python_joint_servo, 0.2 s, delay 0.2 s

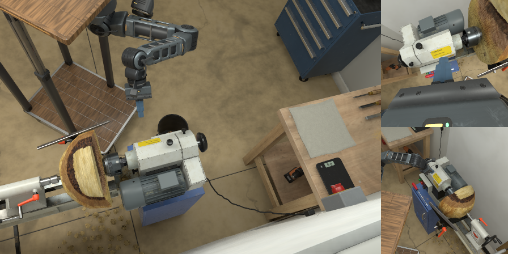R joints -16 97 58 118 97 94 -48, 713 -332 1313, 37 -42 -82, -79 -61 -5, 0. Torso joints 394. Camera 978 -786 2394, -6 42 -91, 88 45 15
arm.servo_j([-0.279, 1.686, 1.019, 2.064, 1.697, 1.648, -0.836])
arm.gripper.move(0.000)
torso.move(0.394)

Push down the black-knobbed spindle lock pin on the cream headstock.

arm.servo_j([-0.306, 1.684, 1.102, 1.915, 1.833, 1.651, -0.986])
